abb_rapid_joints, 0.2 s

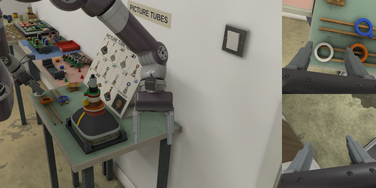R joints 17 22 62 54 139 -61 130, 405 -427 247, -31 -51 -81, -86 51 1, 74. L joints 58 35 81 58 113 33 9, 338 417 47, 58 -2 -82, -3 -100 1, 70. Torso joints 807. Base. Camera 33 -895 690, 51 73 -46, 83 -56 3
T_ROB_R: MoveAbsJ [17.0,21.7,61.6,53.5,139.0,-60.9,129.7], vmax, fine, tool0;
T_ROB_R: g_MoveTo 73.6;
T_ROB_L: MoveAbsJ [57.7,35.5,81.2,58.3,113.2,33.0,8.9], vmax, fine, tool0;
T_ROB_L: g_MoveTo 69.9;
Set_torso [806.7];
Set_base [0.0,0.0,0.0];

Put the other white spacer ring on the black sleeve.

T_ROB_L: MoveAbsJ [57.7,36.1,80.9,57.9,113.1,32.9,9.0], vmax, fine, tool0;
Set_base [0.0,0.1,0.0];
